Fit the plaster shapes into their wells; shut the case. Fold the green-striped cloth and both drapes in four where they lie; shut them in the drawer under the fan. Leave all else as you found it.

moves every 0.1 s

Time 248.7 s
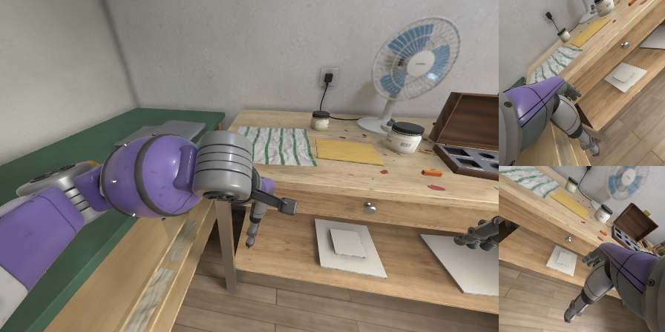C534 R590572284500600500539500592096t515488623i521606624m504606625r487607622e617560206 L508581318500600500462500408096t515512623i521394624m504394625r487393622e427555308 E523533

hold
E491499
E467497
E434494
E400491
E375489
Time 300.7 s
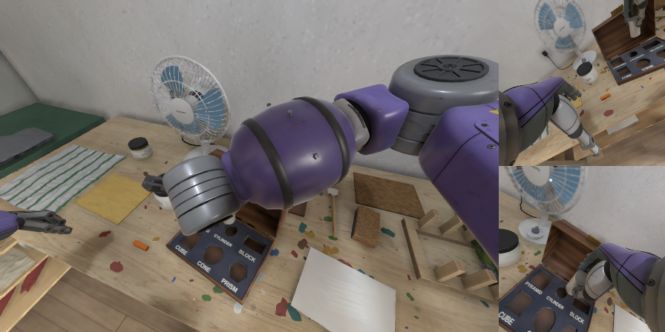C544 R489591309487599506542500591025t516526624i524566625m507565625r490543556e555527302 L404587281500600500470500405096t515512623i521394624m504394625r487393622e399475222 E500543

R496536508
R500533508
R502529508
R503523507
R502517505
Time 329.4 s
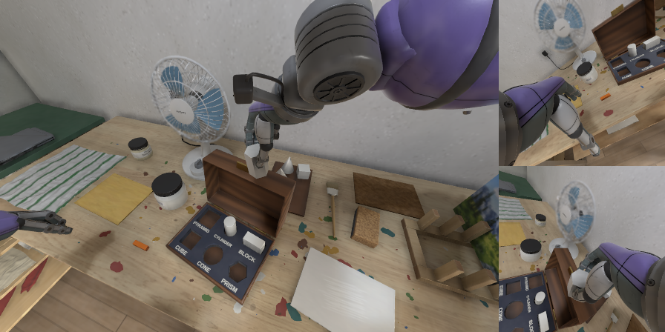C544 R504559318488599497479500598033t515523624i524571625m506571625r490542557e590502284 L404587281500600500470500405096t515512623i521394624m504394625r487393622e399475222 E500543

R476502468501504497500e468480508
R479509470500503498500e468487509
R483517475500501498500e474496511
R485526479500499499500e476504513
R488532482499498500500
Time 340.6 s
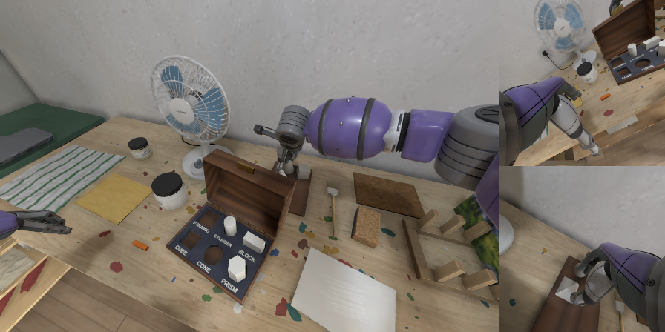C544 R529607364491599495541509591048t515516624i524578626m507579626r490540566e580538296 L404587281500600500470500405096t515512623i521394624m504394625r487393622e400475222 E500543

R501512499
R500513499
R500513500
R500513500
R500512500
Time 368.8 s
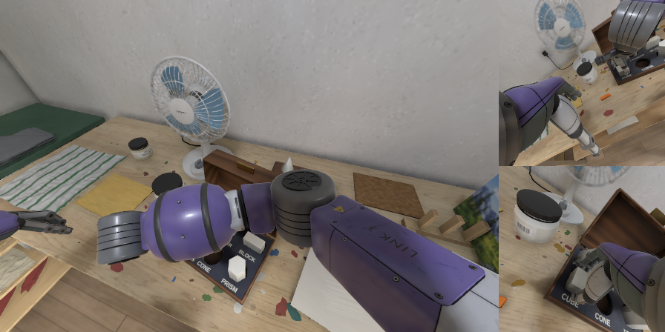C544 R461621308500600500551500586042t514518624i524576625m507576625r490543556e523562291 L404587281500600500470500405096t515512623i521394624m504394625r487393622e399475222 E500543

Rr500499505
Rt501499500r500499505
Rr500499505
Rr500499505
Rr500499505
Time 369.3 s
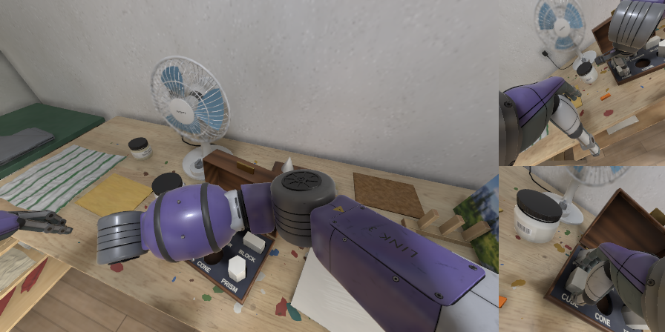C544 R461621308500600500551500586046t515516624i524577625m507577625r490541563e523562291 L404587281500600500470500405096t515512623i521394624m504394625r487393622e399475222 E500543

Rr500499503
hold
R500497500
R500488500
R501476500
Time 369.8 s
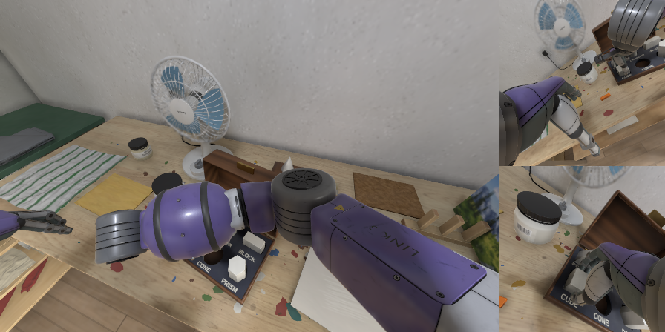C544 R461618308499600500551500586046t515516624i524577625m507577625r490540566e523561292 L404587281500600500470500405096t515512623i521394624m504394625r487393622e399475222 E500543

R504466500
R507459501
R510457501e508467513
R512457501e509458514
R515457502e512456512
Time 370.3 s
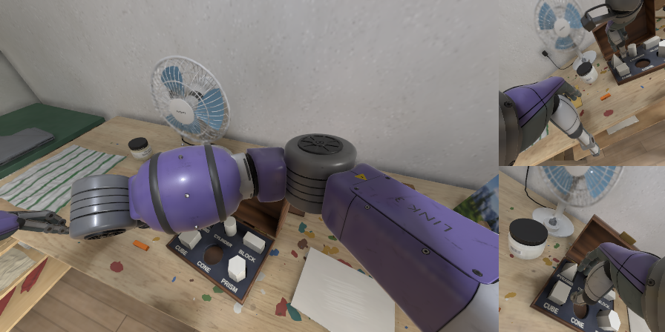C544 R465598308499600501551500586046t515516624i524577625m507577625r490540566e527546297 L404587281500600500470500405096t515512623i521394624m504394625r487393622e399475222 E500543

R519459503499499499500e517456510
R524464505499497500500e524453508
R529466508499495500500e532451506
R531469509499494499500e535452502
R532470510500494499500e536451497
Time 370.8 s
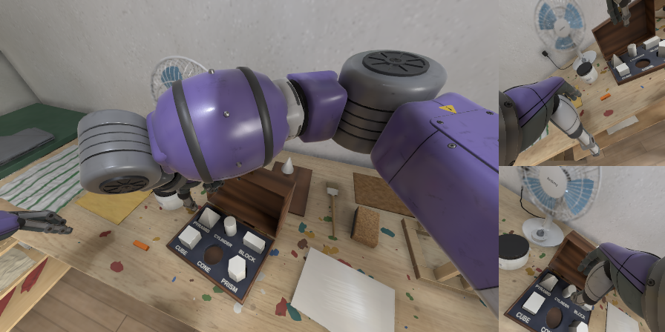C543 R478579311500600500545500589046t515516624i524577625m507577625r490540566e541522301 L404587281500600500470500405096t515512623i521394624m504394625r487393622e399475222 E500543

R533470510500494500500e538448491
R533473512499495500500e539459489
R532479518499495500500e537479491
R531488525500495500500e536495494
R530494531500496500500e534501495
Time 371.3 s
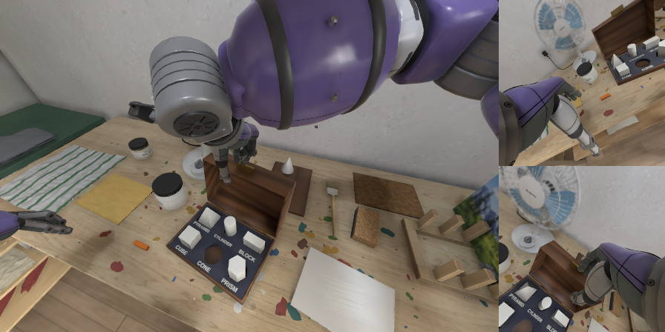C543 R495566320500600500536500593046t515516624i524577625m507577625r490540566e561506297 L404587281500600500470500405096t515512623i521394624m504394625r487393622e399475222 E500543

R529499534500496500500
R529501535500496500500
R529500536500496500500
R529501535500496500500e525512495
R529502535501496500500
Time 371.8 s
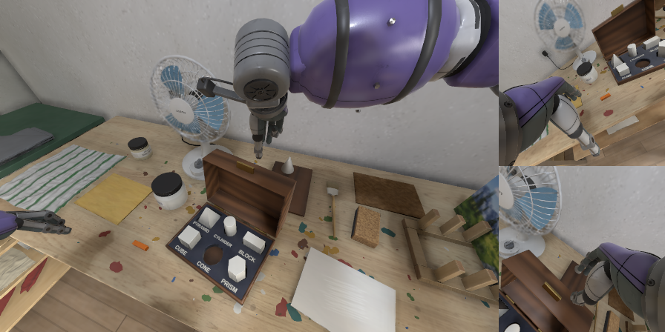C544 R511566338500600499529501596046t515516624i524577625m507577625r490540566e577509294 L404587281500600500470500405096t515512623i521394624m504394625r487393622e400475222 E500543

R529502535501497500500
R529503536500497500500
R526506534500497500500
R524513533501498500500
R521521532501499500500
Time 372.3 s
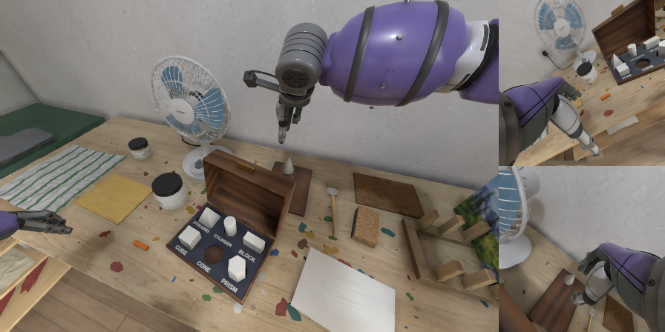C544 R525569356500600499524501597046t515516624i524577625m507577625r490540566e584515292 L404587281500600500470500405096t515512623i521394624m504394625r487393622e399475222 E500543

R520526531
R519528531
R518528530
R517529529
R515531526
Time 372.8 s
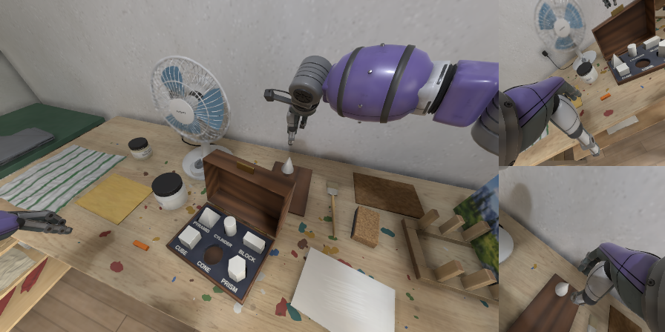C544 R536584372500600499524501597046t515516624i524577625m507577625r490540566e582524295 L404587281500600500470500405096t515512623i521394624m504394625r487393622e399475222 E500543

R511535519
R507539512
R503537507
R501531503
R500523501
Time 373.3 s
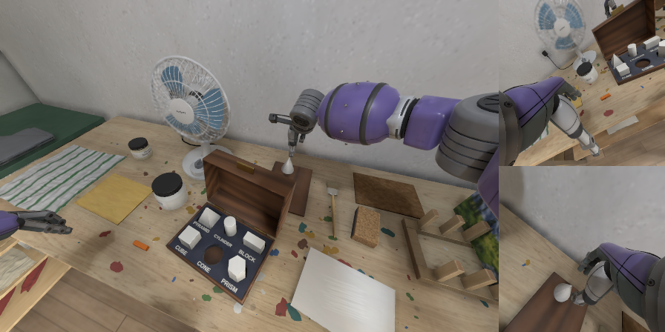C544 R539602379500600499524501597046t515516624i524577625m507577625r490540566e579535297 L404587281500600500470500405096t515512623i521394624m504394625r487393622e399475222 E500543

R500517501
R500508501
hold
hold
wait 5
R500501500
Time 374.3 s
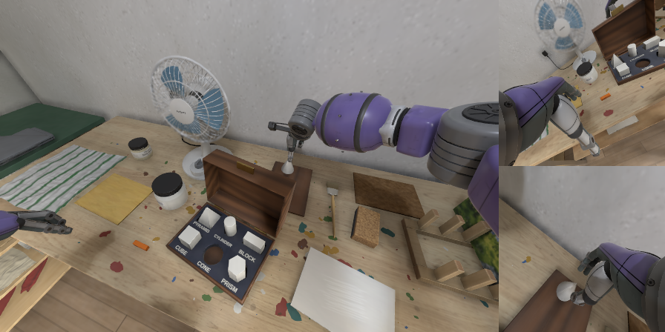C544 R539607379500600500524500597046t515516624i524577625m507577625r490540566e578537297 L404587281500600500470500405096t515512623i521394624m504394625r487393622e399475222 E500543

R500503500
R500506500
R501510500
R501513500501500500500
R501514500
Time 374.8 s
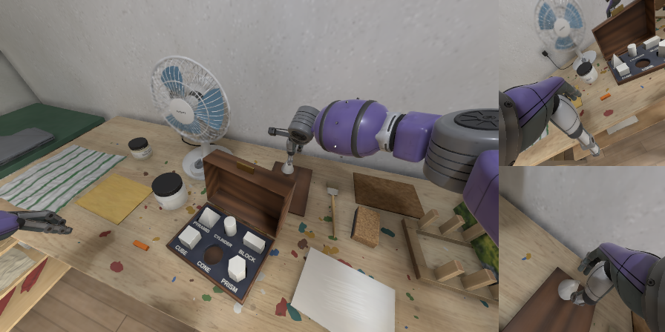C544 R539611379500600500524500597046t515516624i524577625m507577625r490540566e577539297 L404587281500600500470500405096t515512623i521394624m504394625r487393622e399475222 E500543

R500513501
R500513500
R500513500
R500511500
R500510500
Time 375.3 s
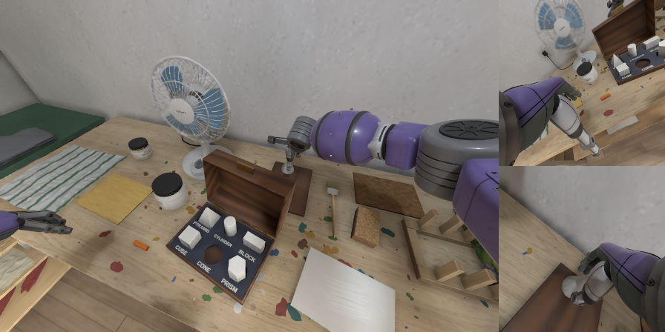C544 R539618379500600500523500597046t515516624i524577625m507577625r490540566e576543297 L404587281500600500470500405096t515512623i521394624m504394625r487393622e399475222 E500543

R500507500
R500505500
hold
R500501500
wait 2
Rt500503500i500497500m500497500
Rt500505500i500495500m500495500
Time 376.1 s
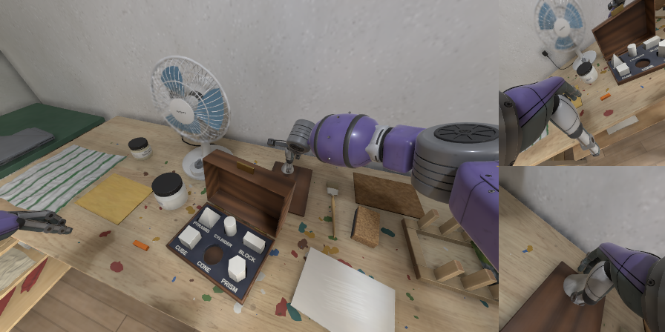C544 R540620379500600500524500597045t515517624i524576625m507576625r490540566e575544297 L404587281500600500470500405096t515512623i521394624m504394625r487393622e399475222 E500543

Rt500505500m500495500
Rt500505500i500495500m500495500
Rt500504500i500495500m500495500
Rt500504500i500495500m500495500
Rt500505500i500495500m500495500
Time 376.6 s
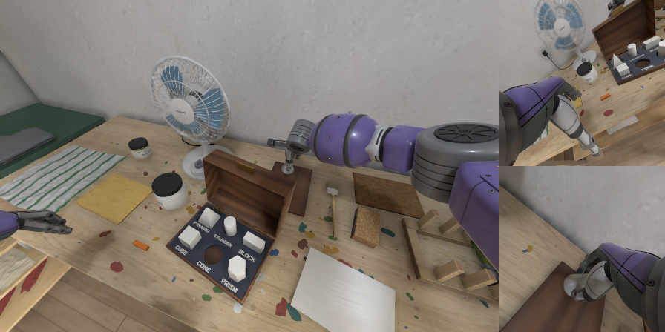C544 R539620379500600500524500597031t515523625i524569625m507568625r490540566e575544297 L404587281500600500470500405096t515512623i521394624m504394625r487393622e399475222 E500543

Rt499500500i500499500m500495500
Rt500502500i500499500m500499500
Rt500507498i500497499m499498498r500500499
Rt501513497i499495499m499496498r500500497
Rt501511498
Ri499495499r500500497
Rr500500497
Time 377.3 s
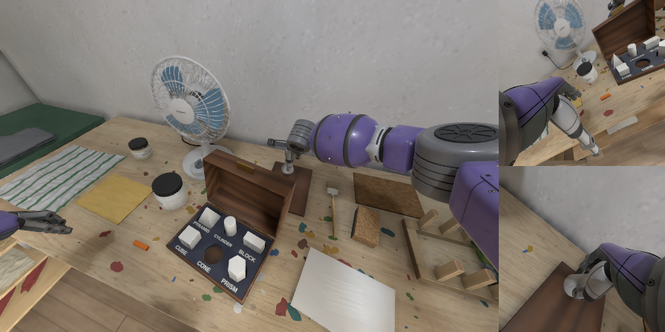C543 R539620379500600500524500597027t515525624i523567626m506567625r490540563e575544297 L404587281500600500470500405096t515512623i521394624m504394625r487393622e399475222 E500543

Rt501510498
Rm500495499r500500497
Ri499494498m500495498r500501497
Rt501511497
R500498500r500501498
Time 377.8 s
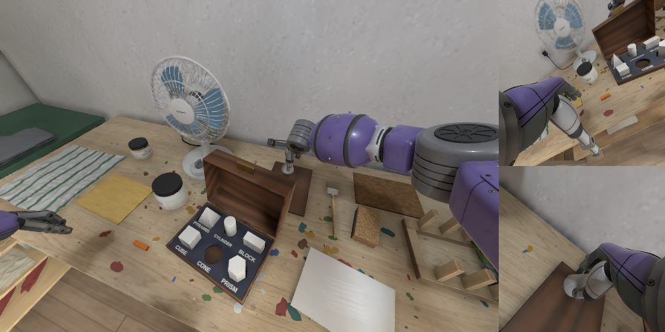C544 R540620379500600500524500597027t515525625i523567625m506566625r490541558e575544297 L404587281500600500470500405096t515512623i521394624m504394625r487393622e399475222 E500543

R500495500m500495498r500501498
R500492500t501512497m500494498
R500491500r500501499
R500491501r500501499
R500492501
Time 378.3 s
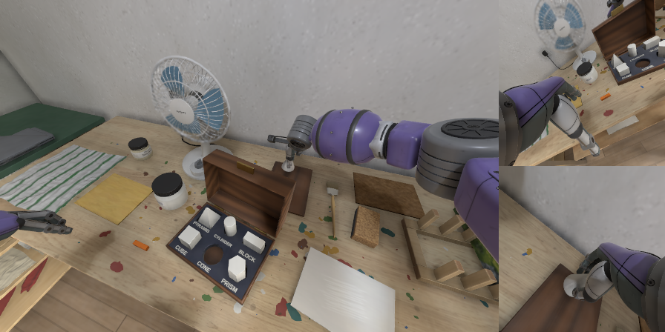C544 R539616379500600500524500597027t515525624i523567625m506567625r490542556e576542297 L404587281500600500470500405096t515512623i521394624m504394625r487393622e399475222 E500543

R500494500i500493499
R500496500t501513497
R500498500
Ri499493498m500494498
hold
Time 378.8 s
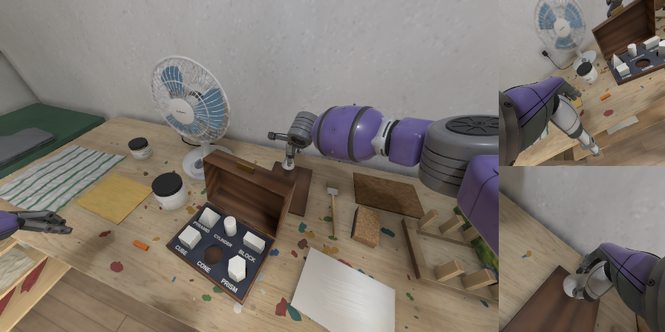C544 R539614379500600500524500597026t515525624i524567626m506566625r490543556e576542297 L404587281500600500470500405096t515512623i521394624m504394625r487393622e399475222 E500543

hold
R500491499
R500481498
R498471496
R496466492
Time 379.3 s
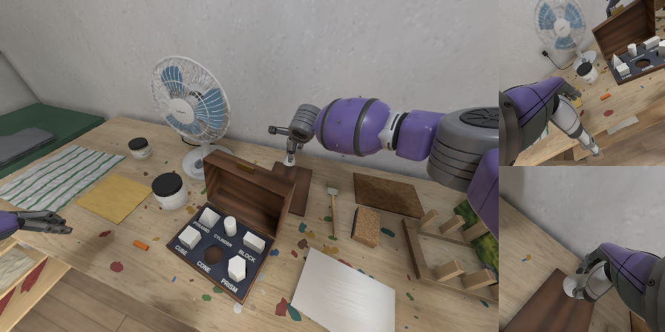C544 R539607378500600501524499597026t515525624i524567625m506566625r490543556e578538296 L404587281500600500470500405096t515512623i521394624m504394625r487393622e399475222 E500543

R494463489e510476497
R492465485
R491467482
R489467481
R489468481
